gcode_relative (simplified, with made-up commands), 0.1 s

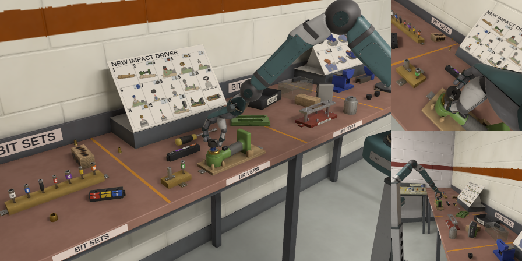R 484 -453 110, 25 9 -96, 36 -93 1, 48, tips 15 15 124, 21 78 126, 4 78 125. Base. Camera 1047 657 690, -37 -84 -40, -90 42 -4

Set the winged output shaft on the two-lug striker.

G91 G1 X2.8 Y0.7 Z8.9 A-0.1 B0.1 C0.4 S33.1
M100 (index) 0.0 -5.0 0.0
M100 (middle) 0.0 -5.0 0.0
